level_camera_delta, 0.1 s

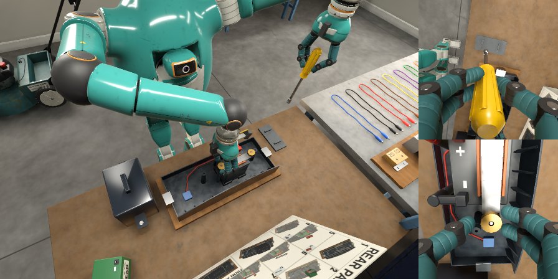R 74 588 301, 1 100 -2, 52 -3 -85, 29, tips 0 -24 146, 12 23 147, -12 22 147. L 327 377 532, 0 100 0, 61 0 -79, 14, tips 0 16 145, 12 -13 145, -12 -17 146. Base. Camera 742, 5 83 55, 100 -6 0

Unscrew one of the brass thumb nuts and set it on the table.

R501500500500560500501t500500500i500500500m500499500 L500500500500500500486t500482492i500510496m500518492 B500500500
